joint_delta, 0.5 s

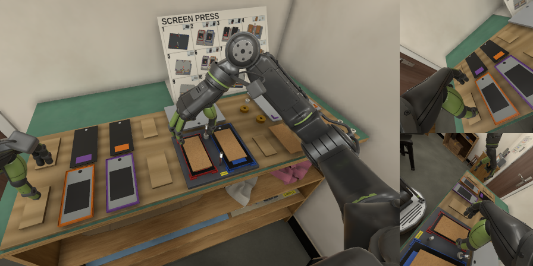R joints 57 35 -33 105 92 -99 -32, 427 -126 106, 0 0 -100, 0 100 0, 61, tips 15 8 124, 24 85 125, 6 85 126, -10 40 66, -22 40 59. L joints 103 66 -93 134 65 -79 71, 417 223 106, 0 0 -100, -100 0 0, 70, tips 15 -4 124, 24 -89 125, 7 -89 125, -10 -41 66, -22 -39 60. Torso joints 297. Base. Head -19 46. Camera 98 -25 466, 66 -23 -72, -32 -95 0

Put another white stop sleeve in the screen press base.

R498506503499504501494499t500500500i500500500m500500500r500500500l501500499 L501492501500501495506499t500500500i500500500m500500500l500500500 B505471455
